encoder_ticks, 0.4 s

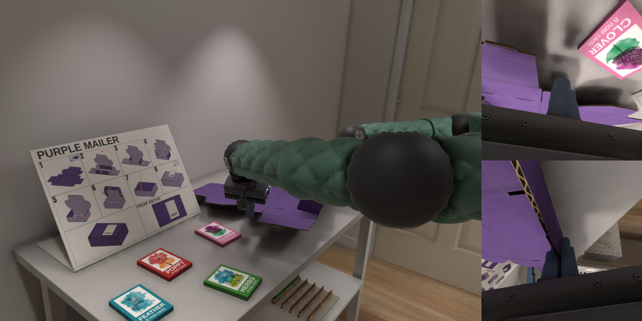R joints 69 45 -78 103 95 -55 124, 784 -68 886, 7 64 -77, -95 -18 -24, 3. L joints 92 45 -105 85 -70 56 -44, 907 229 887, 10 -41 -90, 97 24 0, 0. Torso joints 649. Base. Camera 429 1051 1347, 50 -81 -31, -84 -54 4
2831,2559,1164,3222,3133,1420,3462,3,3094,2556,848,3016,1252,2689,1551,0,649,0,0,2048

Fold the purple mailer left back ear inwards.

2830,2559,1164,3222,3135,1421,3462,0,3095,2525,853,3010,1240,2685,1582,0,649,0,0,2048
